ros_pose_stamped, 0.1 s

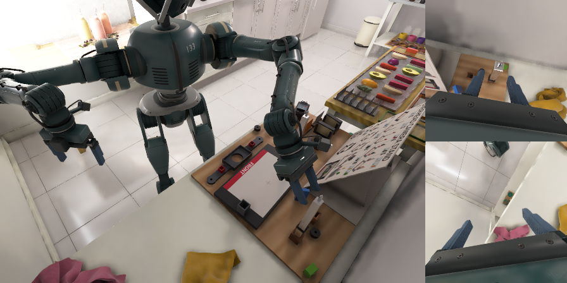R 350 -371 1017, 1 0 -100, 50 87 0, 110. L 703 174 1008, 61 21 -76, 33 -94 0, 50. Base. Camera 912 -192 1544, -64 28 -71, 39 92 0
right_pose: {position: {x: 0.3502, y: -0.3707, z: 1.0175}, orientation: {x: 0.257, y: 0.966, z: -0.001, w: 0.003}}
right_gripper: {position: 0.1100}
left_pose: {position: {x: 0.7030, y: 0.1740, z: 1.0083}, orientation: {x: -0.926, y: -0.156, z: -0.339, w: 0.056}}
left_gripper: {position: 0.0496}
base: {forward: 0.0000, left: 0.0000, turn_left: 0.000}

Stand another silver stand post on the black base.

right_pose: {position: {x: 0.3503, y: -0.3706, z: 1.0175}, orientation: {x: 0.257, y: 0.966, z: -0.001, w: 0.003}}
left_pose: {position: {x: 0.7064, y: 0.1751, z: 1.0033}, orientation: {x: -0.926, y: -0.156, z: -0.339, w: 0.056}}
